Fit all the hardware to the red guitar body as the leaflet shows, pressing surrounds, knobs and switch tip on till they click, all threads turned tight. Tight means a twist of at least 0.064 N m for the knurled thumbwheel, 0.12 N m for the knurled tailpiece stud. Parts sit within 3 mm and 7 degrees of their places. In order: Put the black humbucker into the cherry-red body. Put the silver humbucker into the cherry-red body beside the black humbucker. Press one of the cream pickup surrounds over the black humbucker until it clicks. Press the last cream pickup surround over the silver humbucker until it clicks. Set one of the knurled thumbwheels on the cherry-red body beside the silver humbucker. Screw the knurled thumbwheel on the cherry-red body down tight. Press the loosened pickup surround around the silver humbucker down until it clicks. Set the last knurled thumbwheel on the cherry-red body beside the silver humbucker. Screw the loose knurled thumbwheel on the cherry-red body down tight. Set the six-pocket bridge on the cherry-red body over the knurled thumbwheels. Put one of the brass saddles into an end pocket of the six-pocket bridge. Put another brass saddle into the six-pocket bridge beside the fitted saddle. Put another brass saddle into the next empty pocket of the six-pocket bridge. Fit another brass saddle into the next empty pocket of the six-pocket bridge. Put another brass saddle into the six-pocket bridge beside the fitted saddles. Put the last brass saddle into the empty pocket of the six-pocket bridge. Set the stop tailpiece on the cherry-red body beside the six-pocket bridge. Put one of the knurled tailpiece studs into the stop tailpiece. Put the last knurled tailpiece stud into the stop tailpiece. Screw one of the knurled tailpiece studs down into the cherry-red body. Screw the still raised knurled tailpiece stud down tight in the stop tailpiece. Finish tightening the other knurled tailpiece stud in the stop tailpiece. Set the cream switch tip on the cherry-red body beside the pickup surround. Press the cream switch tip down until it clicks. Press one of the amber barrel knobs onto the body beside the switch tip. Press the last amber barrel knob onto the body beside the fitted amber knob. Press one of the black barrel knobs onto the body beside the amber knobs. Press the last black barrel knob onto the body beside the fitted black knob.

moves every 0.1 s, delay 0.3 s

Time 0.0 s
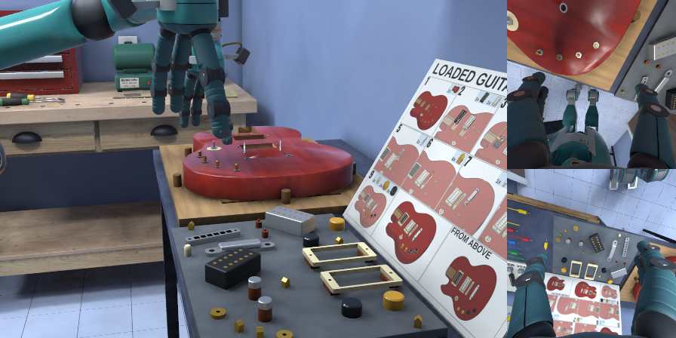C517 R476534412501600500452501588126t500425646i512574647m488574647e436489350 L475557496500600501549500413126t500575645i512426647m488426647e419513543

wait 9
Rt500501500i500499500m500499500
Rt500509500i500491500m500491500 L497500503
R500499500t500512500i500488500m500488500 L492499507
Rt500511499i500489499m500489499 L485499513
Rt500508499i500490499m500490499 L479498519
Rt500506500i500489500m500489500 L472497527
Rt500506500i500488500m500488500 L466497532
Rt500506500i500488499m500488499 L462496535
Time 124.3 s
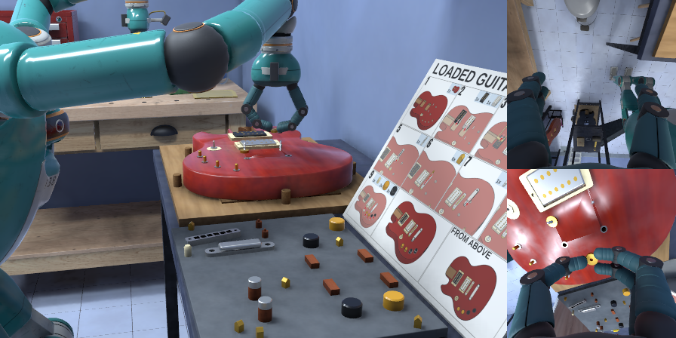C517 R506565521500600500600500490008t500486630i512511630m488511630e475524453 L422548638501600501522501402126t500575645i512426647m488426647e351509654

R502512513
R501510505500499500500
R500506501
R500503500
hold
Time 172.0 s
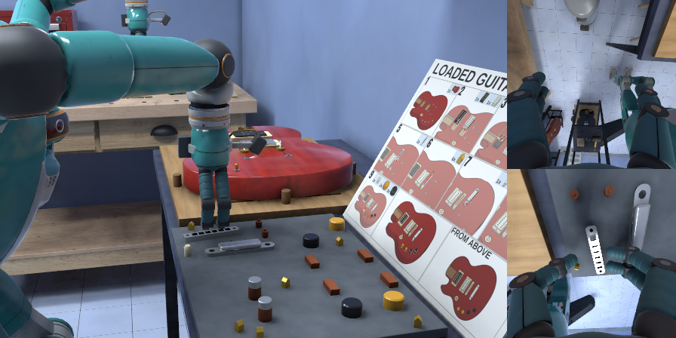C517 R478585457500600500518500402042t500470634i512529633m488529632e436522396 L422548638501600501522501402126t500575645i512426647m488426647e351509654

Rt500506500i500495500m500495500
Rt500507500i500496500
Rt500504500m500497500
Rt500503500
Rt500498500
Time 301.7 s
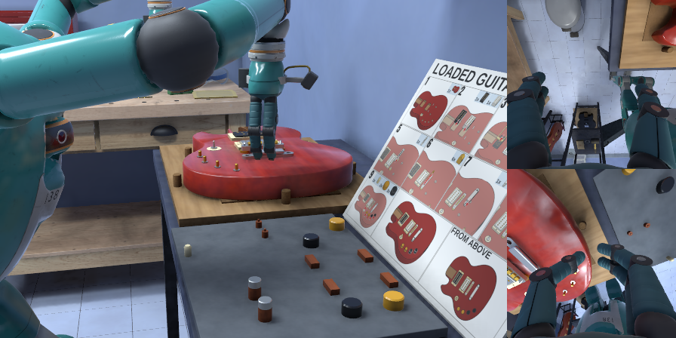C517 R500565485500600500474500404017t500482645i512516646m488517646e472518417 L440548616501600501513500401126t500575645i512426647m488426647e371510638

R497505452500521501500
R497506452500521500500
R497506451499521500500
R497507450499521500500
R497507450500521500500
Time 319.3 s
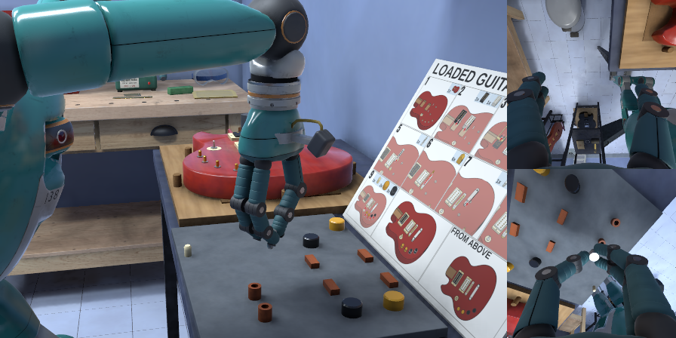C517 R500568415500600500432500426006t500489645i512511646m488512646e436516376 L440549616501600501513501401126t500575645i512426647m488426647e371510638

R505491549500482500500
R505492547500482500500
R506493547501481500500
R506493546501481500500
R505494545500482500500e525497533
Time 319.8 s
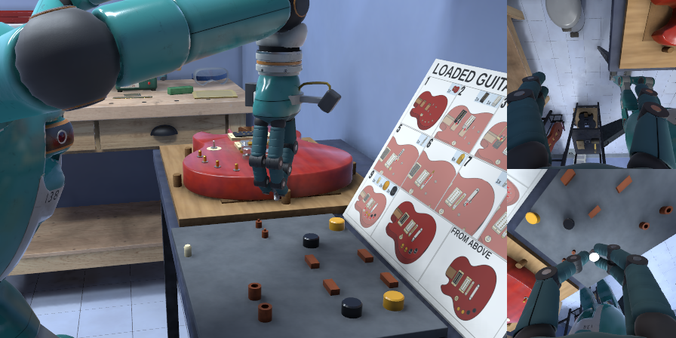C517 R503563442500600500461500408006t500489645i512511646m488512646e452517387 L440548616501600501513501401126t500575645i512426647m488426647e371510638

R504494545500482500500e522496533
R505495545500482500500e521498535
R505496545500482500500e520500537
R505496546500482500500e518499539
R505496547501481500500e516499541
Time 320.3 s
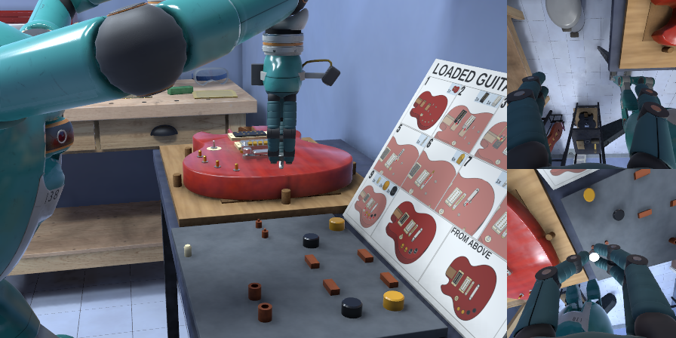C517 R505560467500600500495500400006t500489645i512511646m488512646e466517404 L440549616501600501513501401126t500575645i512426647m488426647e371510638

R505497548501481500500e514497543
R505498549500482500500e511498546
R506499551500482499500
R506501552500483499500
R505504549500484500500
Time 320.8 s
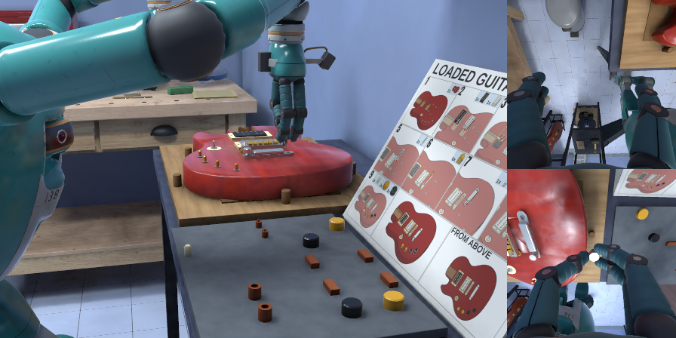C517 R508558493500600500530500405006t500489645i512511646m488512646e475516426 L440549616501600501513501401126t500575645i512426647m488426647e371510638

R504507544500486500500
R504512535501490499500
R503516526501493499500
R502517514
R501515506500499500500
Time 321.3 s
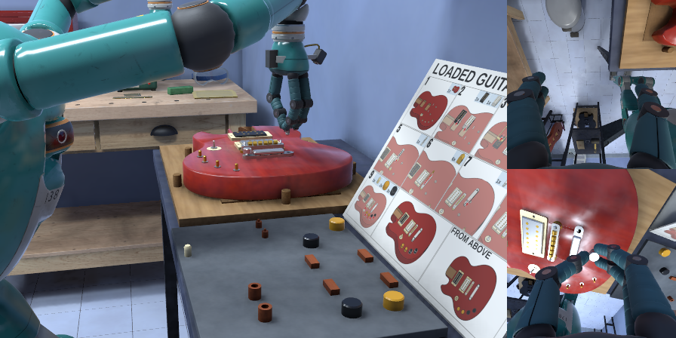C517 R511560519500600500557500418006t500489645i512511646m488512646e477517454 L440548616501600501513501401126t500575645i512426647m488426647e371510638

R500511501
R500507500
R500503500
hold
hold
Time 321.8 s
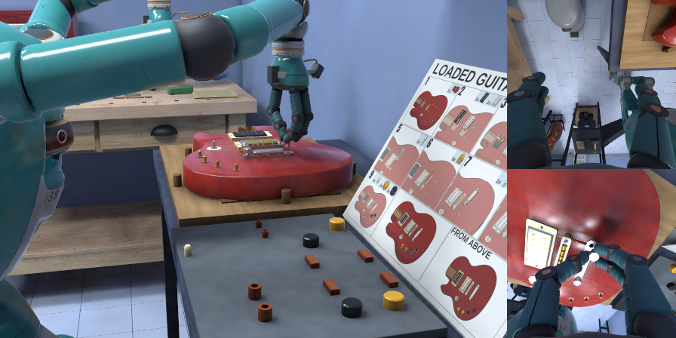C517 R511567525500600500560500420006t500489645i512511646m488512646e477521461 L440548616501600501513501401126t500575645i512426647m488426647e371510638

hold
R500501502498500499500t500506498m500493498
R500502504497500498500
R500503504497499499500
R500503501
R500502500
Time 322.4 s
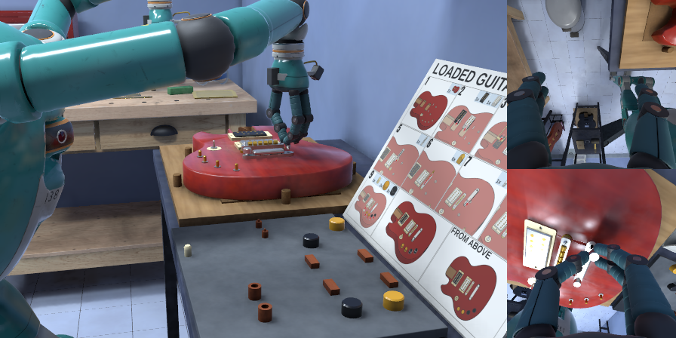C517 R511568525500600499560499420006t500489645i512511646m488512646e477521461 L440548616501600501513501401126t500575645i512426647m488426647e371510638

R500502500
hold
hold
hold
R500501500
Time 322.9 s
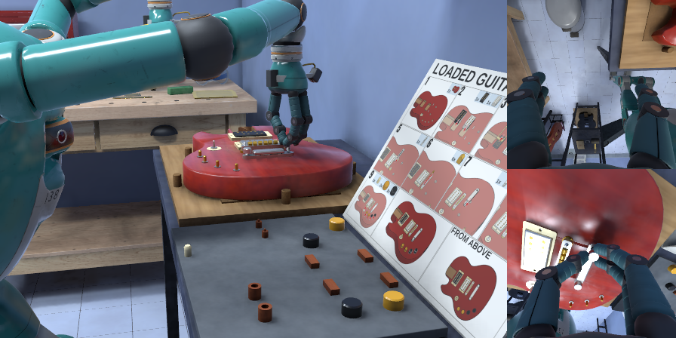C517 R511569526501600497561496421006t500488645i512511646m488511646e476522463 L440548616501600501513501401126t500575645i512426647m488426647e371510638

R501502500
R501503500
R500503500
hold
R500501500
hold
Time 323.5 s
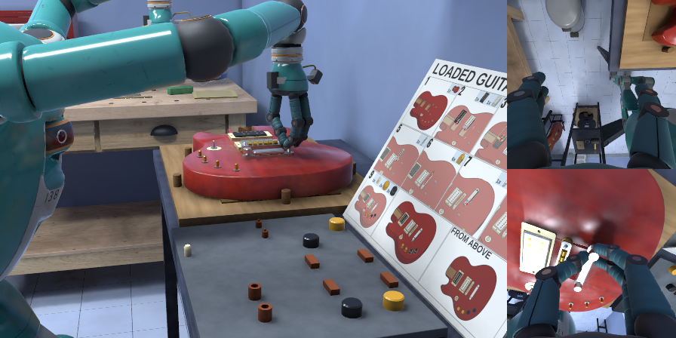C517 R512570526501600497561496421006t500488645i512511646m488511646e476522463 L440548616501600501513501401126t500575645i512426647m488426647e371510638

R500500500
hold
R500499499
hold
R500500498
R499500498
R500500498
R500500499
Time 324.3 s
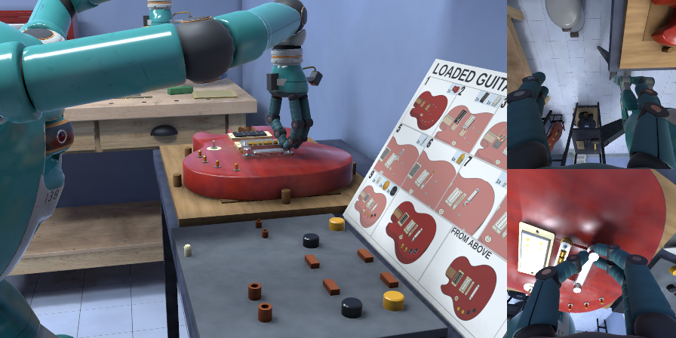C517 R512571526501600497561496421006t500488645i512511646m488511646e476522463 L440548616501600501513501401126t500575645i512426647m488426647e371510638

hold
hold
hold
R500502501
R500503501
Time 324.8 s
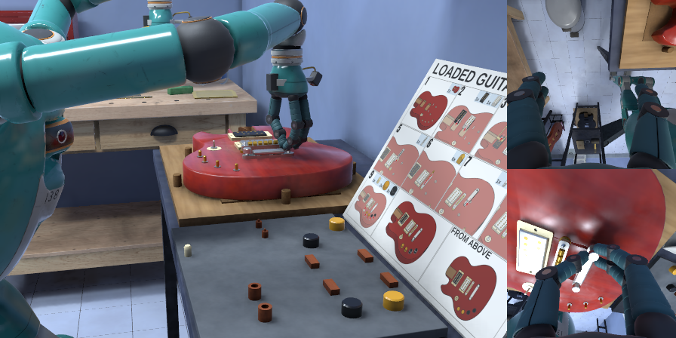C517 R511571525501600497561496421006t500488645i512511646m488511646e476522462 L440548616501600501513501401126t500575645i512426647m488426647e371510638

R500504501
R500504500
R500503500
hold
hold
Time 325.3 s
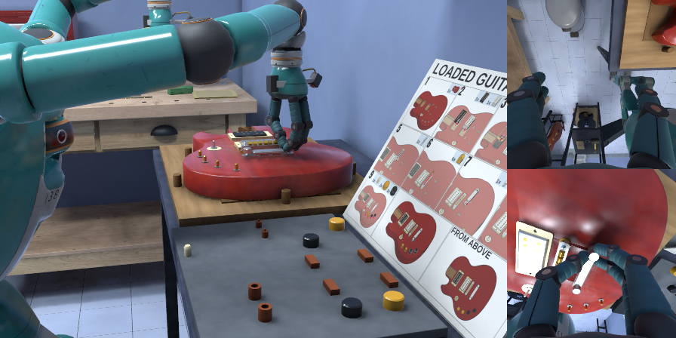C517 R512572525501600497561496421006t500489645i512511646m488511646e476523462 L440548616501600501513501401126t500575645i512426647m488426647e371510638

Rt500505498i500496499m500495498
Rt500502499i500499499m500498499
Rt500499500i500501500m500501500
Rt500498500i500502500m500502500
Rt500496500i500503500m500503500
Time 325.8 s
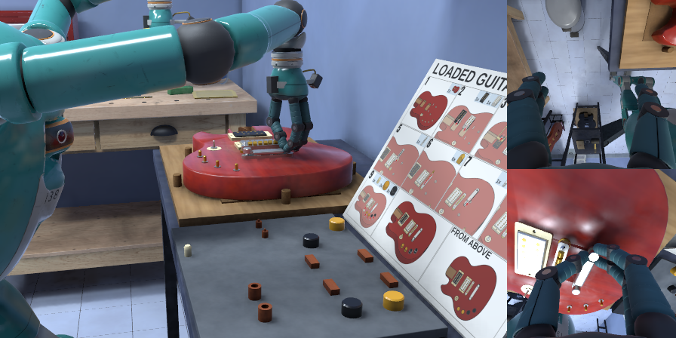C517 R512572525501600496561496421006t500488645i512511646m488512646e477523462 L440549616501600501513501401126t500575645i512426647m488426647e371510638

Ri500503500
hold
hold
R500499500t500499500
R500491500
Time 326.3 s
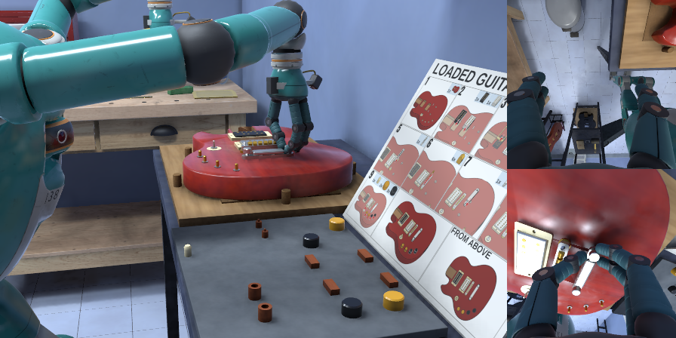C517 R511573525501600496561496421014t500484645i512515646m488516646e477523462 L440548616501600501513501401126t500575645i512426647m488426647e371510638

R500482500i500501500
R501477500
R501477500
R500485500
hold
hold
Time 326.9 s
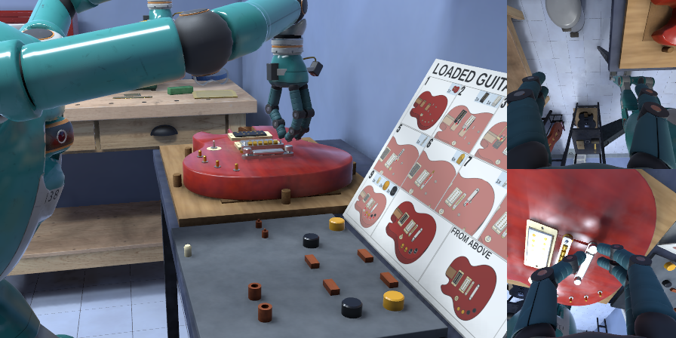C517 R512565525501600497561497421015t500483645i512516646m488516646e476520463 L440548616501600501513501401126t500575645i512426647m488426647e371510638

Rt500495500i500504500m500505500
Rt500487500i500513500m500513500
Rt500480500i500520500m500520500
Rt500475500i500525500m500525500
Rt500474500i500527500m500527500
Rt500473500i500528500m500528500
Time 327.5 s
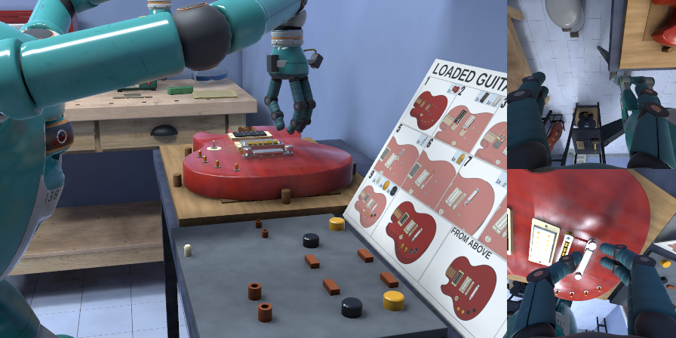C517 R512562525501600497561496421031t500475645i512523646m488523647e475518464 L440548616501600501513501401126t500575645i512426647m488426647e371510638

Rt500474500i500528500m500527500
Rt500478499i500522499m500522499
Rt500487499
hold
Ri500501500
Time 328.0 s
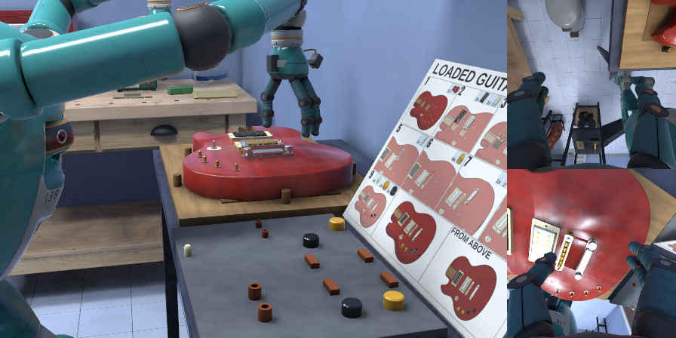C517 R512562525501600497561496421115t500434646i512566647m488565647e475518464 L440548616501600501513501401126t500575645i512426647m488426647e371510638

hold
hold
R508500501499489499500
R518498504497474497500
R524497507496462495500
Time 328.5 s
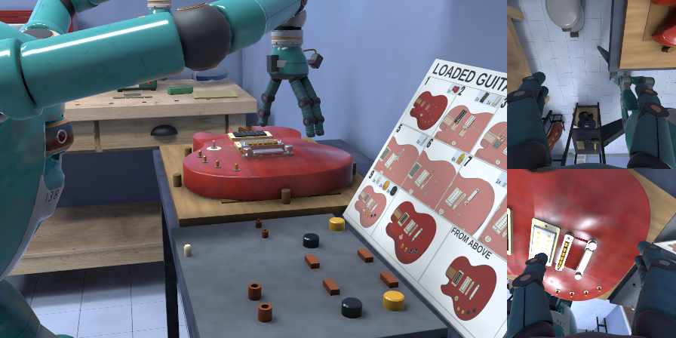C517 R512562525501600497561496421126t500425645i512574646m488574646e475518464 L440548616501600501513501401126t500575645i512426647m488426647e371510638

R525497510497456495500
R522498512498452494500
R516498514499451493500
R510498514500451493500
R506499512501452493500
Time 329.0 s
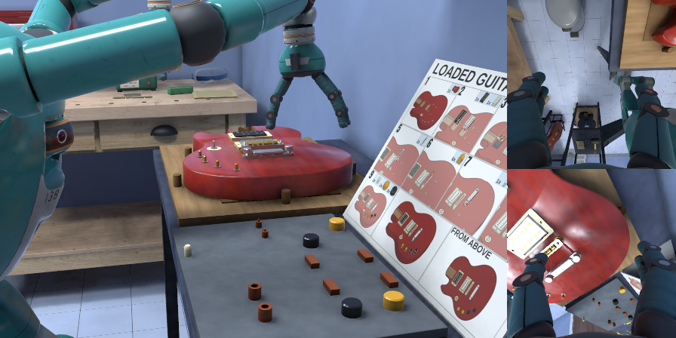C517 R522561529511599496594488469126t500425645i512574646m488574646e473517471 L440548616501600501513501401126t500575645i512426647m488426647e371510638

R501500510502454494500
R496501508503457495500
R496504504503469497500
R497506501502482499500
R498505501501491500500
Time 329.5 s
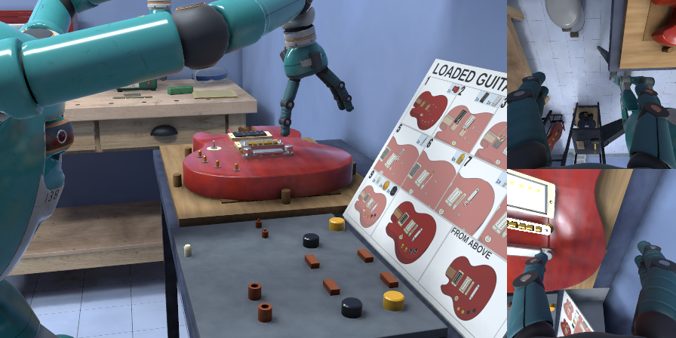C517 R526561536522597514581474553126t500425645i512574646m488574646e474518467 L440548616501600501513501401126t500575645i512426647m488426647e371510638

hold
hold
R500508500
R501514499500504500500
R508510489500524499500
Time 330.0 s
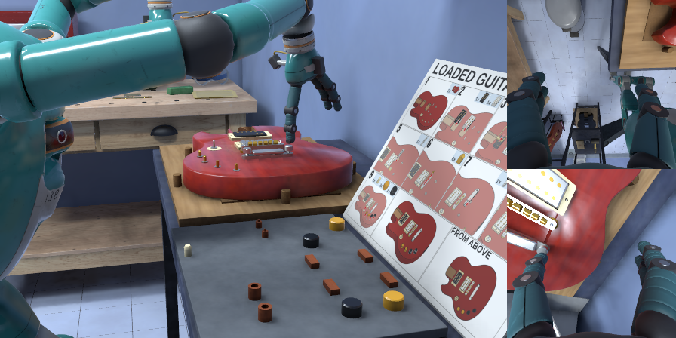C517 R525562537520596522564471571126t500425645i512574646m488574646e476520462 L440548616501600501513501401126t500575645i512426647m488426647e371510638

R513509477500546499500
R512509470501557499500
R506509466501560498500
R499507466500560496500
R492507468499559496500t500497499
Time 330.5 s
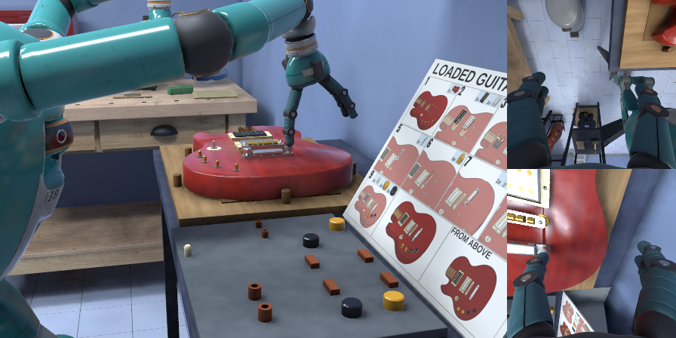C517 R528564530526596510589473536126t500426646i512574646m488574646e476520461 L440548616501600501513501401126t500575645i512426647m488426647e371510638

R485507471499559496500
R478508474499559497500
R473507480498559497500t500497499e498489499
R469507487497559497500e495480504 Le501500500
R467507494496559498500e494480507 Le499500500
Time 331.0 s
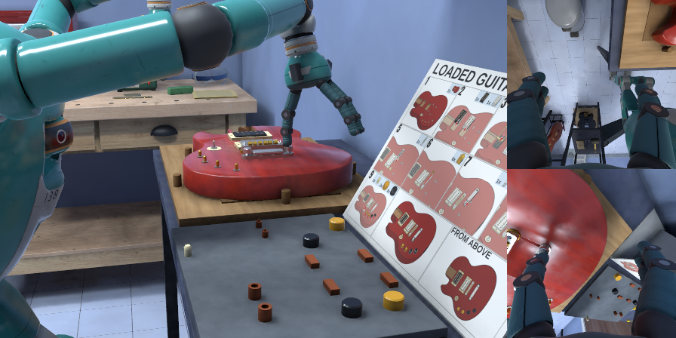C517 R524564512520596483572474436126t500426646i512574646m488574646e476518460 L440548616501600501513501401126t500575645i512426647m488426647e371510638

R467507501497559499500t500497499e494486507
R467507508497559499500t500496499e498495509
R470507515497559500500e499500510
R474507522497559501500
R479508527497559501500
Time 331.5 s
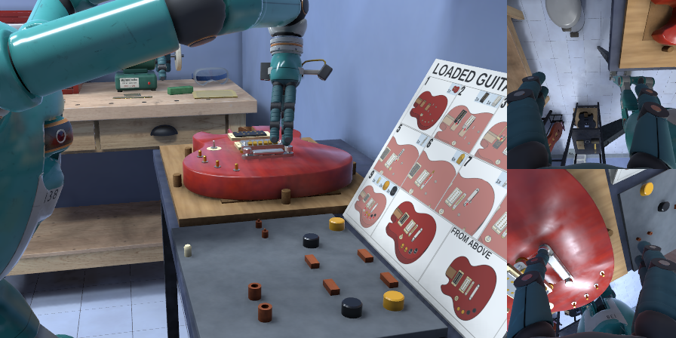C517 R507565508493597475477474406126t500426646i512574646m488574646e474509459 L439548616501600501513501401126t500575645i512426647m488426647e371509638

R486507531498559502500t500495498
R493508533499559502500
R500508534499559502500t500494497
R508507533500559503500
R515506530501559503500
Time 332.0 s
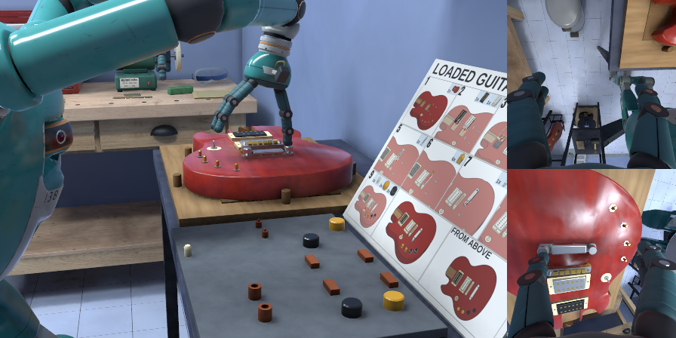C517 R495565522474596495406474478126t500426647i512574646m488574646e473508461 L439548616501600501513501401126t500575645i512426647m488426647e371510638

R522507526501559502500e498497505
R527507521501559502500e497495505
R531506514502559501500
R534506507502560501500
R533505500502556501500t500497498
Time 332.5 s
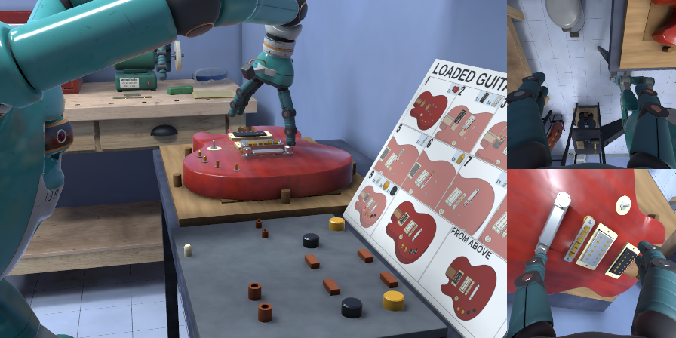C517 R501565539483596521437473573126t500424645i512574646m488574646e472506464 L439548616501600501513501401126t500575645i512426647m488426647e371510638

R521498497502535501500t500498498
R505492498502509500500t500498499
R488490501502479500500
R473495500501455501500t500502501
R468500494500444502500t500503501
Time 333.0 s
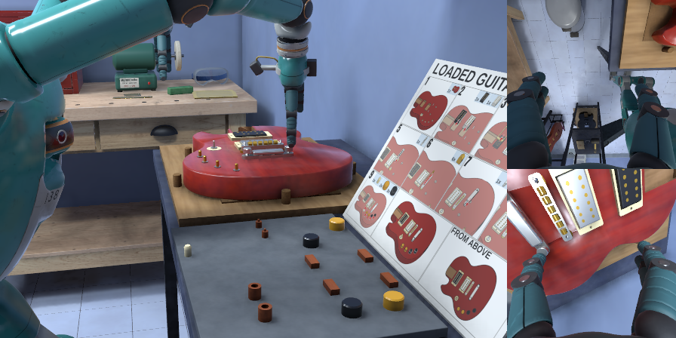C517 R515564542504596528513472595126t500422644i512574646m488574646e470502467 L440549616501600501513501401126t500575645i512426647m488426647e371510638

R470501488500442501500t500503501
R473500481500441501500
R477500476499442501500
R483500471499442502500
R490500469499442502500
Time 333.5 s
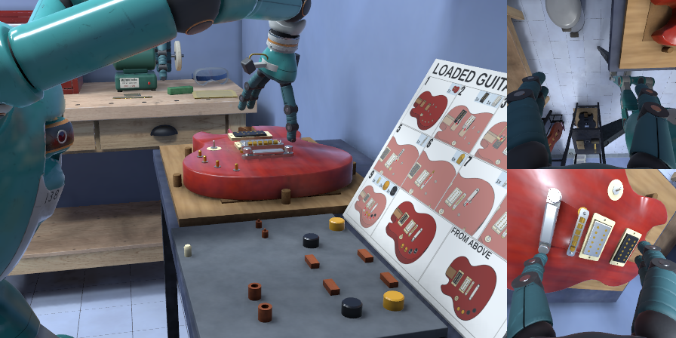C517 R501562538481596522435471570126t500424645i512574646m488574646e472505464 L440548616501600501513501401126t500575645i512426647m488426647e371510638

R498500467500442501500e500499498
R505501467500442501500e500499497
R512499469499442501500
R517500473499442501500
R524500477499441501500
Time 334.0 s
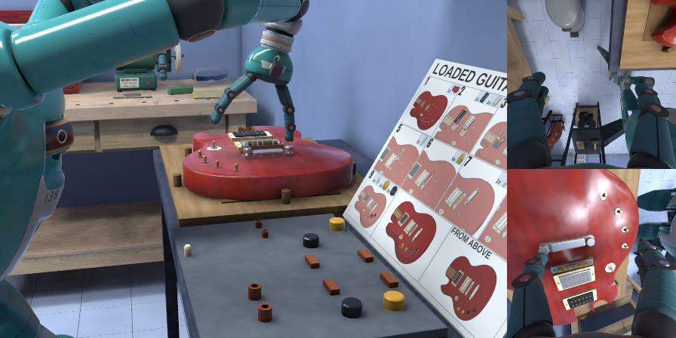C517 R495562521472596493408471474126t500425645i512574646m488574646e473507462 L440548616501600501513501401126t500575645i512426647m488426647e371510638

R529500483499441501500
R531500489500442501500
R532500496500442501500
R533500503499442501500
R532500511499442501500
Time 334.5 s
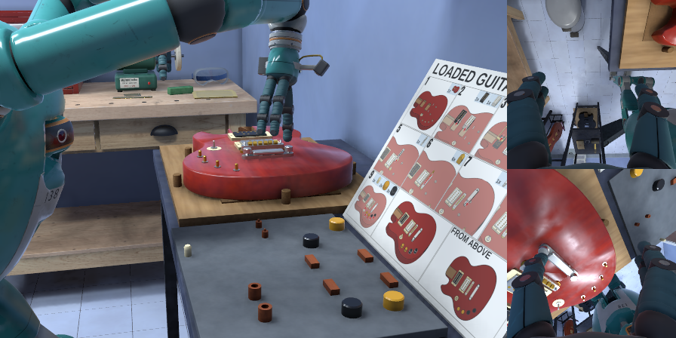C517 R508562508494596472481471406126t500425645i512574646m488574646e473508461 L440548616501600501513501401126t500575645i512426647m488426647e371509638

R528501518500442501500
R524501523500441501500
R518500527500441500500
R512500532500441500500
R505501533500442501500
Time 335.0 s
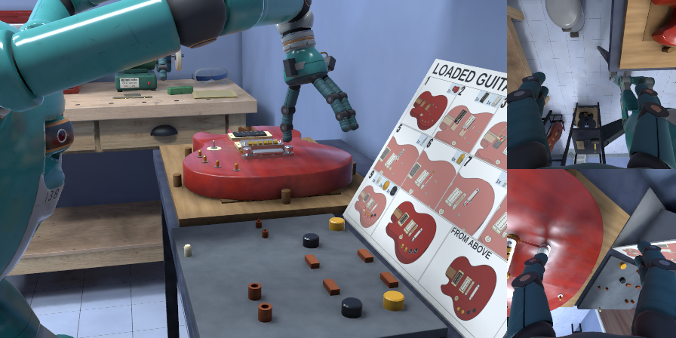C517 R525562513522596481574471440126t500425645i512574646m488574646e474510461 L440548616501600501513501401126t500575645i512426647m488426647e371509638

R498501533500442501500
R490501532500441501500
R485501528500445501500
R489500516500466500500
R496500505500488500500
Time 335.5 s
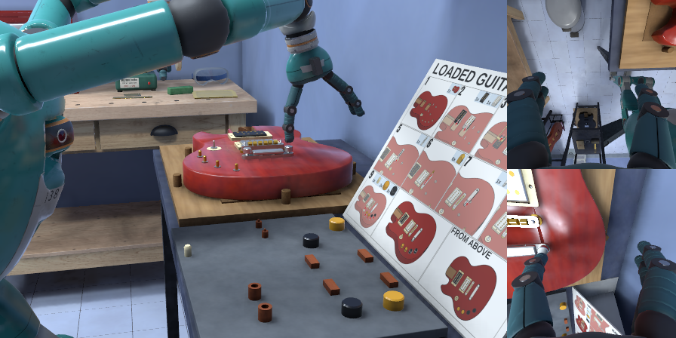C517 R528562531527596512587471539126t500425645i512574646m488574646e475513461 L440548616501600501513501401126t500575645i512426647m488426647e371509638

hold
hold
R500508500
R502515498500504500500
R509512488500525500500
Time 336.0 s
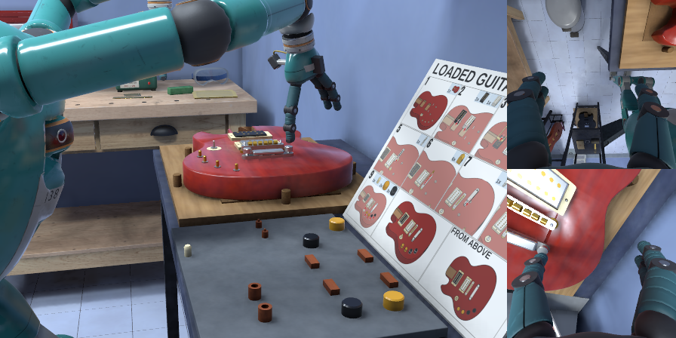C517 R524562537520596521564471571126t500425645i512574646m488574646e475516462 L440548616501600501513501401126t500575645i512426647m488426647e371509638

R514509476500546499500
R512508469501557498500
R506508466501559497500t500499500
R499508466500559497500t500498500
R492507467499559497500
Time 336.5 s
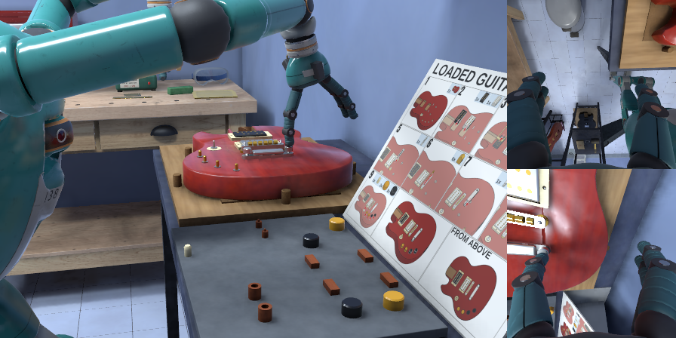C517 R528564530526596510589472535126t500426645i512574646m488574646e475516462 L440548616501600501513501401126t500575645i512426647m488426647e371509638

R485507470499559496500t500497500
R478507475498559496500
R472507480498559497500e499495502
R469507487497559498500
R467508494497559498500t500497498
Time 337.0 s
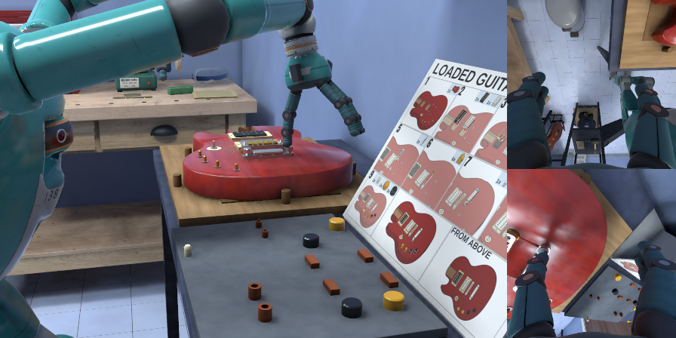C517 R524565512520596483572474436126t500426646i512574646m488574646e475512459 L440548616501600501513501401126t500575645i512426647m488426647e371509638

R466508502497559498500t500497498e498496507
R467507509496559499500e497495511
R470507516496559501500t500496498e497499511
R474507522497559501500t500495498
R479508526497558501500
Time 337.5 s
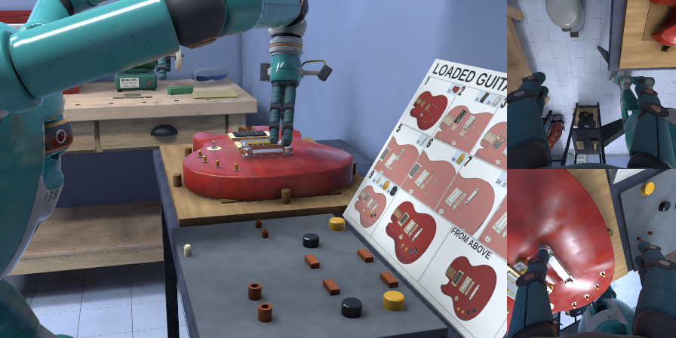C517 R507565508494597475476474406126t500426646i512574646m488574646e474510458 L439548616501600501513501401126t500575645i512426647m488426647e371510638

R485507530498558502500
R493507533499559502500t500494497
R501507534499559502500
R508508533499559502500
R515507530500559502500e498499506
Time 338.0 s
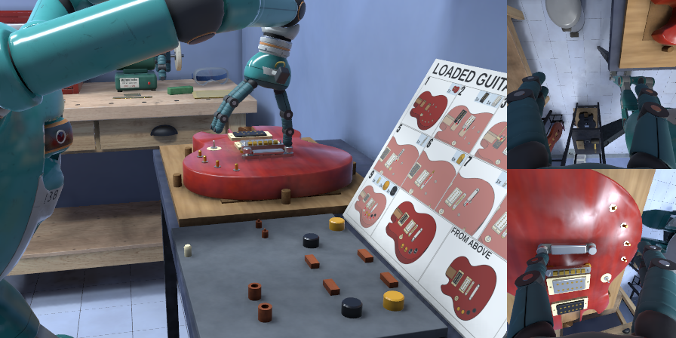C517 R494565522474596495406474477126t500426646i512574646m488574646e473508460 L439548616501600501513501401126t500575645i512426647m488426647e371510638

R522507526501559502500e497496505
R528506520502559502500
R531506514502559501500
R534506507502559501500
R533504500502556500500t500497499
